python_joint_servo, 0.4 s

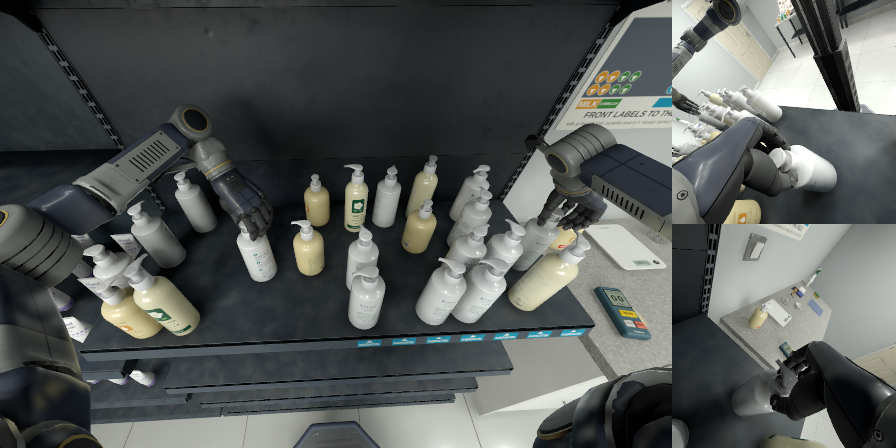R joints 68 96 -92 76 59 -88 89, 509 -542 170, 1 0 -100, 18 -98 0, 27, tips 15 25 125, 21 69 126, 4 65 126, -13 64 122, -28 66 109. L joints 32 89 -82 55 121 -105 -101, 512 176 169, 1 0 -100, 65 76 0, 28, tips 15 -24 125, 21 -68 126, 4 -66 126, -13 -65 121, -27 -68 110. Torso joints 835. Base. Camera 114 -6 597, 69 -3 -72, -5 -100 0
right.servo_j([1.182, 1.668, -1.613, 1.328, 1.024, -1.529, 1.561])
right.gripper.move(0.027)
right.move_thumb(0.015, 0.025, 0.125)
right.move_index(0.021, 0.069, 0.126)
right.move_middle(0.004, 0.065, 0.126)
right.move_ring(-0.013, 0.064, 0.122)
right.move_little(-0.028, 0.066, 0.109)
left.servo_j([0.562, 1.550, -1.438, 0.959, 2.111, -1.828, -1.768])
left.gripper.move(0.028)
left.move_thumb(0.015, -0.024, 0.125)
left.move_index(0.021, -0.068, 0.126)
left.move_middle(0.004, -0.066, 0.126)
left.move_ring(-0.013, -0.065, 0.121)
left.move_little(-0.027, -0.068, 0.110)
torso.move(0.835)
base.move(0.000, 0.000, 0.000)

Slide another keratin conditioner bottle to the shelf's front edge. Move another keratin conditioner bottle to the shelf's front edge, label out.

right.servo_j([1.180, 1.667, -1.613, 1.326, 1.027, -1.531, 1.559])
right.gripper.move(0.010)
right.move_thumb(0.020, 0.068, 0.104)
right.move_index(0.020, 0.042, 0.116)
right.move_middle(0.005, 0.053, 0.120)
right.move_ring(-0.013, 0.062, 0.122)
right.move_little(-0.028, 0.063, 0.109)
left.servo_j([0.560, 1.550, -1.438, 0.955, 2.110, -1.828, -1.769])
left.gripper.move(0.010)
left.move_thumb(0.021, -0.069, 0.104)
left.move_index(0.020, -0.042, 0.116)
left.move_middle(0.005, -0.054, 0.120)
left.move_ring(-0.013, -0.061, 0.121)
left.move_little(-0.027, -0.062, 0.109)
torso.move(0.834)
